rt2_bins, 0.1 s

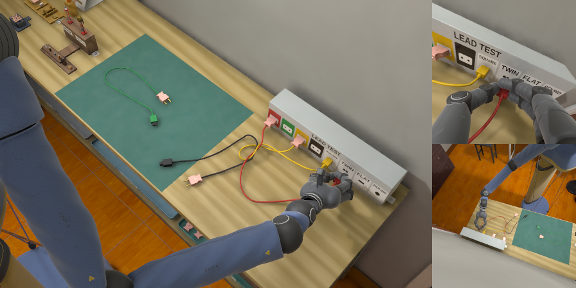R 154 -1030 63, 66 -58 -48, -51 -81 28, 5, tips 0 -19 177, 15 -2 169, -15 17 175. Base. Camera -528 -654 1261, 56 -1 -83, -2 -100 0

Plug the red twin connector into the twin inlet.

0 129 128 128 128 129 129 255 128 128 128 128 128 128 128 128 128 128 128 128
